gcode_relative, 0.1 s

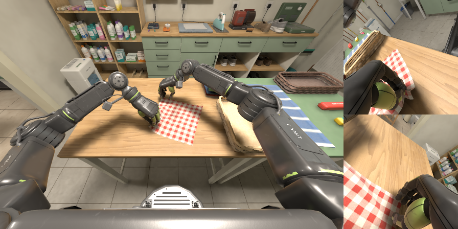R 601 31 37, 3 4 -100, 33 94 5, 24, tips 14 27 124, 22 67 126, 4 65 125, -13 65 122, -28 68 110. L 414 95 40, -2 -7 -100, 38 92 -7, 0, tips 13 -48 120, 19 -56 126, 4 -53 124, -13 -49 122, -28 -51 109. Base. Head 0 50. Camera 100 1 478, 64 0 -77, 0 -100 0

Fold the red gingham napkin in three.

T1 G91 G1 X-0.2 Y2.8 Z-0.6 A-0.2 B0.1 C0.7 S37.8
T1 M100 (thumb) 0.3 -4.9 0.0
T1 M100 (index) -0.4 4.1 -0.1
T1 M100 (middle) 0.0 4.7 -0.6
T1 M100 (ring) 0.0 4.6 0.1
T1 M100 (little) -0.1 4.8 0.1
